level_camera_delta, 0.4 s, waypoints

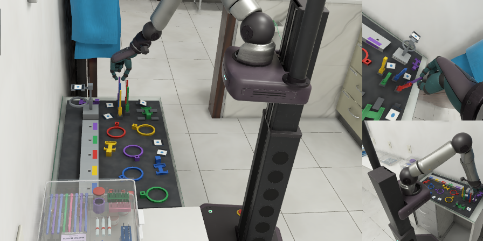R -171 878 1672, -4 100 0, -99 -4 -10, 3, tips 15 33 123, 16 59 124, 6 44 73, -10 40 65, -21 39 59. Base. Camera 1812, 5 54 84, 100 -9 0

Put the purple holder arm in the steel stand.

R500501500500500500506t500498501i499504501m500501501r500500501l501500500 B500500500
